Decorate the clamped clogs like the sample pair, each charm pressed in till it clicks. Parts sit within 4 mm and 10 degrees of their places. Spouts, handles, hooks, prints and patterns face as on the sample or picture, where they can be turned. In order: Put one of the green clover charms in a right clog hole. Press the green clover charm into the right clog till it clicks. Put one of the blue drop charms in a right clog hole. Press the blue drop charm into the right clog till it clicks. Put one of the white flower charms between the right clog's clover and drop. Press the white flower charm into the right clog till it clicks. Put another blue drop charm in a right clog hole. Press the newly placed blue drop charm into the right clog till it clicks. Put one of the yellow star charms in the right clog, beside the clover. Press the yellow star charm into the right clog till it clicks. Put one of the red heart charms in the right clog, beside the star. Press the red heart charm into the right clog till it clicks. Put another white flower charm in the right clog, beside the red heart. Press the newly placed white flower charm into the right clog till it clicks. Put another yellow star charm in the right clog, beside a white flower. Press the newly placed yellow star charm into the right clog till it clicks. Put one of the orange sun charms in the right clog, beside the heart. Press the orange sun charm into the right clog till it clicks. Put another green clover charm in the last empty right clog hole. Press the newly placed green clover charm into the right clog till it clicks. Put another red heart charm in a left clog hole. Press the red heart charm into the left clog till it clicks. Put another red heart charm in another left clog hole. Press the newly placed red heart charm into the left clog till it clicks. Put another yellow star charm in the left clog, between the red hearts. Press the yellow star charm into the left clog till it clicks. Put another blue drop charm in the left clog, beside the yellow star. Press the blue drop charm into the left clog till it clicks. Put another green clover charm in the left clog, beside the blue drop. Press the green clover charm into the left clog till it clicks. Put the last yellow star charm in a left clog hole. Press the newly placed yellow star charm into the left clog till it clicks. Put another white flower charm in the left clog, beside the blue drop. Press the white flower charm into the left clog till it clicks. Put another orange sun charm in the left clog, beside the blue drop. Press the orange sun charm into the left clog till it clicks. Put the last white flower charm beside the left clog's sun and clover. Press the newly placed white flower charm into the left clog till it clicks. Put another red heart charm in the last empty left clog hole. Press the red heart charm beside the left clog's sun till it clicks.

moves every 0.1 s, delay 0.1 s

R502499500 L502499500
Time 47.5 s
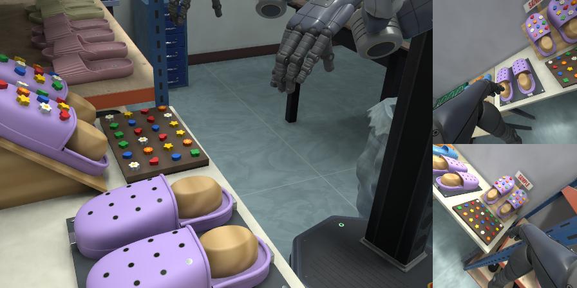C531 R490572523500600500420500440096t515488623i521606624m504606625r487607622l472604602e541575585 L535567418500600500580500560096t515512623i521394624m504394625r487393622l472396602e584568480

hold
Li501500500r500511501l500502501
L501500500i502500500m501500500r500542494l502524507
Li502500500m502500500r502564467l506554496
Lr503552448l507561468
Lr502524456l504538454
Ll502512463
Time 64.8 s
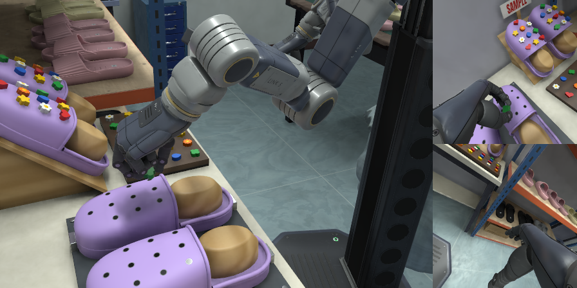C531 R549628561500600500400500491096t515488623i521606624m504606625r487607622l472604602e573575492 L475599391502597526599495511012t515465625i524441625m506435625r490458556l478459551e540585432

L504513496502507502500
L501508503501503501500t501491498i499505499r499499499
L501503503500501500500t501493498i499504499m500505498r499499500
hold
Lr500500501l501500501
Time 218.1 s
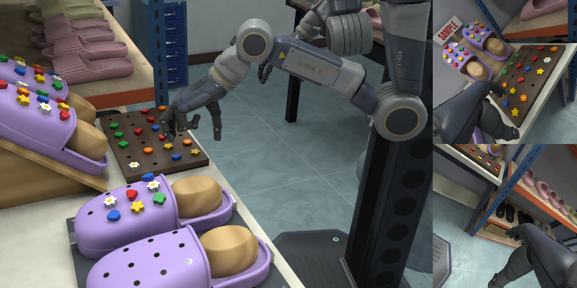C531 R550628561500600500400500491096t515488623i521606624m504606625r487607622l472604602e573574492 L489615451500600500600500494074t515498625i524408626m506409625r490460566l478461559e585594438

L501502500500507500500t500488500i500510500m500512500
L501502500500507500500t500488500i500511500m500512500
L501502500500507500500t500490500i500511500m500512500
L501502500500507500500t500491500i500512500m500511500
L501502501500507500500t500491500m500505500
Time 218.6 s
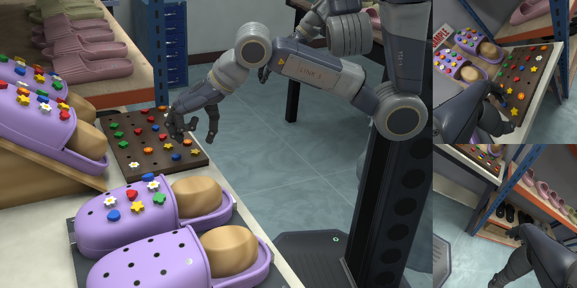C531 R550628561500600500400500491096t515488623i521606624m504606625r487607622l472604602e573574492 L489616450500600500598500482043t515482624i524423626m506427626r490460566l478461559e585594438

L501502501500507500500t500496500i500507500m500504500
L501502500500507501500t500496500
L501502500500506501500t500499499i500503499m500502499
L501502500500506500500t501494499i500504499m500504499r500500498l501500499
L501501500500507500500t500499500i500501500m500501500r500499500l501500500
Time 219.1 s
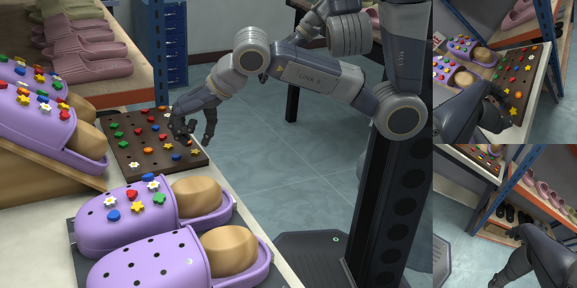C531 R549628561500600500400500491096t515488623i521606624m504606625r487607622l472604602e573574492 L489617451500600500595500469026t515474624i524434626m506434625r490460566l478461559e585594439

L501501500500507500500t500496500i500502500m500502500r500500499l500500499
L501502500500507500500t500501500i500498500m500498500r500500501l500500501
L501501500500507500500i500499500
L501501500500506500500t500501500
L501501500500506500500
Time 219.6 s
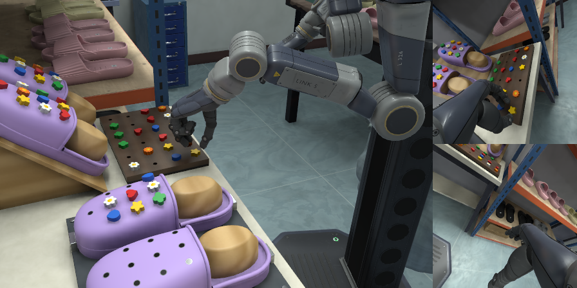C531 R549628561500600500400500491096t515488623i521606624m504606625r487607622l472604602e573574492 L489618450500600500590500455023t515472624i524434625m506434625r490460566l479461560e583594439

L501501501500505500500
L500501501500503500500
L500500500500502500500
L501500500500502500500
hold
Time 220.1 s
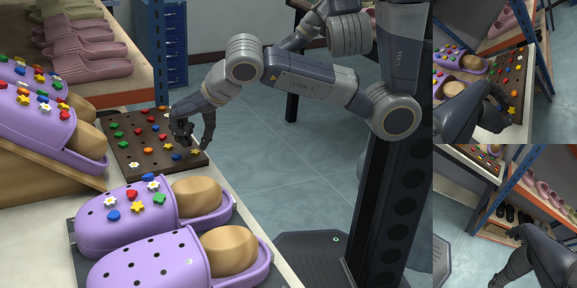C531 R549628561500600500400500491096t515488623i521606624m504606625r487607622l472604602e573574492 L489619450500600500586500449023t515472624i524434625m506434625r490460566l479461560e581594439

hold
L501506501
L501511501t500497500i500504500m500503500
L501510501t500496500i500505500m500504500
L501506501i500505500m500504500
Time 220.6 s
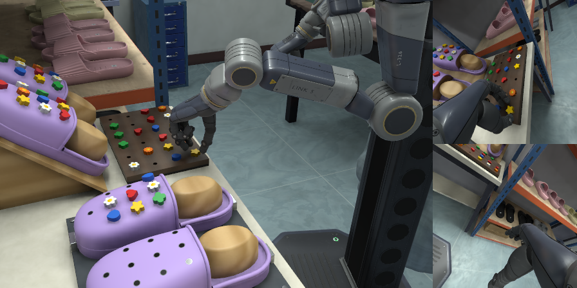C531 R549628561500600500400500491096t515488623i521606624m504606625r487607622l472604602e573574492 L489622451500600500586500449020t515471624i524436625m506435625r490460566l479461560e583594439

L501503501t500497500i500505500m500504500
Lt500497500i500505500m500504500
L501500500t500502500i500505500m500504500
Lt500499500i500502500m500500499
Lt500494499i499503499m500501499r500500499l500500499
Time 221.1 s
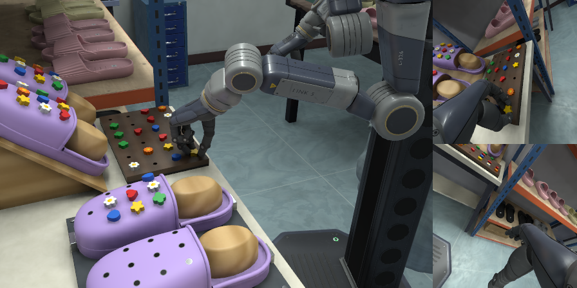C531 R550628561500600500400500491096t515488623i521606624m504606625r487607622l472604602e573574492 L489623451500600500586500449013t515469624i524441626m506440625r490460566l479461560e583594439

Lt501488497i499504498m500502499r500500497l501500497
Lm500504499
L501499500i499506498m500506498r500500497l501499497
L501496500r500500497l501499497
L500492500
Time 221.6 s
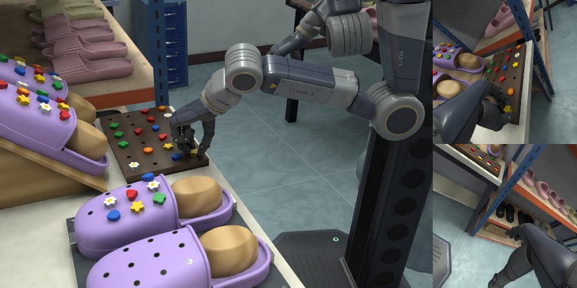C531 R550628561500600500400500491096t515488623i521606624m504606625r487607622l472604602e573574492 L489623451500600500586500449011t515467624i524442626m506440625r490460563l479461556e583594439

L500486500500499500500r500500497l500500498
L499476498499493499500r500500497l500500498
L496469495499486497500
L487469483498484496500t501490497r500499497l500499498
L477472470498484497500
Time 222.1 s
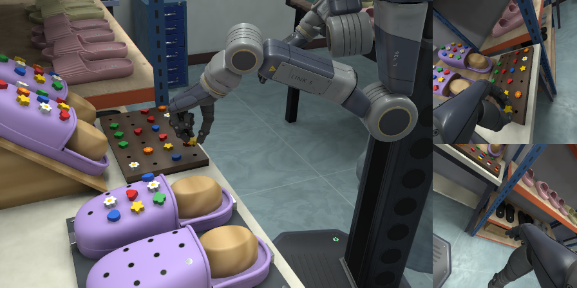C531 R550628561500600500400500491096t515488623i521606624m504606625r487607622l472604602e573574492 L487612449503600499592497461011t515468624i524442626m506441625r490460559l479460553e575594437

L472477463498483497500e459496488
L472482461497483496500
L472485460496484497500r500499499l500499499
L471487460496484498500
L471490459496484497500
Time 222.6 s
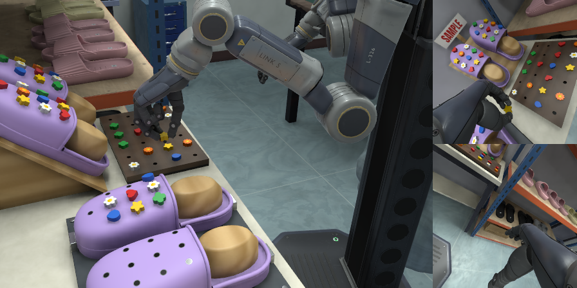C531 R549628561500600500400500491096t515488623i521606624m504606625r487607622l472604602e573574492 L473602430510599496599490489011t515467624i524442626m506441625r490459557l478459552e557592432

L471492460496484497500t502490497r499498499
L470496459496483498500
L471500460496483498500
L477507465495484498500
L484513472495485499500
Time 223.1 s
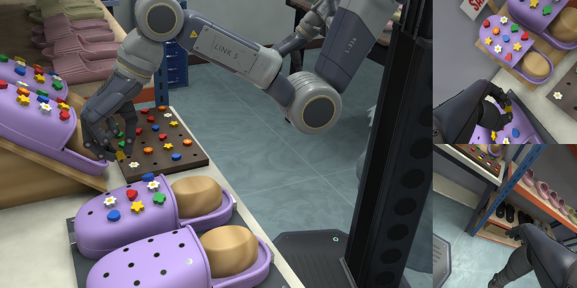C531 R549628561500600500400500491096t515488623i521606624m504606625r487607622l472604602e573574492 L457599407518598494596484521011t516467624i524442626m506441625r490457556l478458551e539583426

L493514485496489499500
L500512496497493500500
L503507501
hold
hold
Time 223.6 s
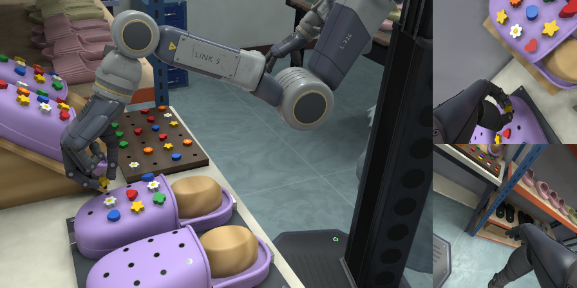C531 R549628561500600500400500491096t515488623i521606624m504606625r487607622l472604602e573574492 L453605399521597492591484539011t516467624i524442626m506441625r490457556l478458551e536582425

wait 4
L501499501
hold
hold
L501503501500501500500t500492498i499505498m500504499
L502506500500502499500t500493498m500503499
L503506500500502499500i499504499r500500501
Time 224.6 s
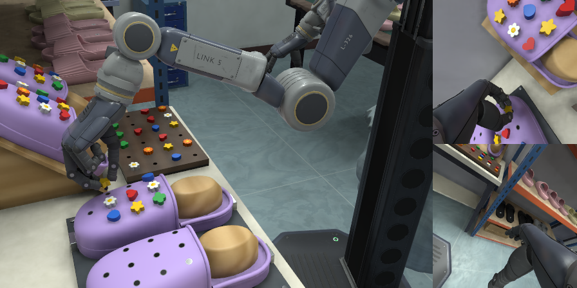C531 R549628561500600500400500491096t515488623i521606624m504606625r487607622l472604602e573574492 L453606399521597491591484538011t515468624i524442626m507441625r490457556l478458551e537582425

L502505500t500494499i499503499l501500501
L502504500r500501502
L502503500t501496499i500503499m500502499
L502502501t500498499i500501500m500501500r500500499l499500500
L502502501t500500499i500499500m500499500
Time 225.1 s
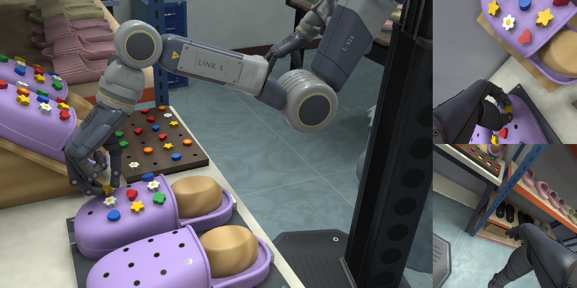C531 R549628561500600500400500491096t515488623i521606624m504606625r487607622l472604602e573574492 L454609399521597491591483537012t515468624i524442626m507440625r490458557l478458552e538583425

L501500501t500502500i500498500m500498500l500500499
Lt500504500i500497500m500497500
L501498501t500504500i500496500m500496500
Lt500502500
Li500496500r500501502l500500501
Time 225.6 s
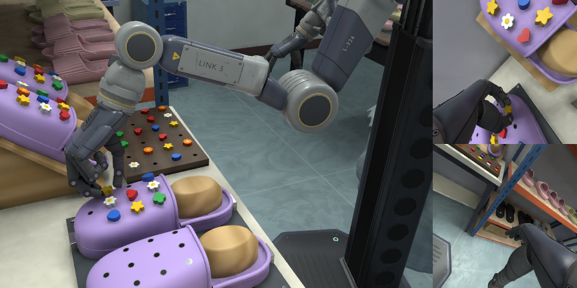C531 R550628561500600500400500491096t515488623i521606624m504606625r487607622l472604602e573574492 L454609399521597491591483537021t515472624i524437626m507436625r490457556l478458551e538583425

Lr500503503l501503503
Lt500495500i500506499m500504500r500502510l501503509
L501500500m500505500
L501501500i499506500m500505500
Lt500496500i499505500m500505500
